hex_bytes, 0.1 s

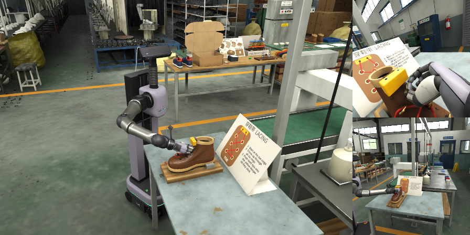R 88 799 1242, 74 41 54, 60 -2 -80, 0, tips 14 33 90, 16 44 91, 6 36 57, -8 35 51. Base. Camera 968, 0 44 90, 100 1 0

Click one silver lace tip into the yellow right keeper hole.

8187F77FC7D08B6781FFD8008008007FA7F47F1800800800800800800800800800
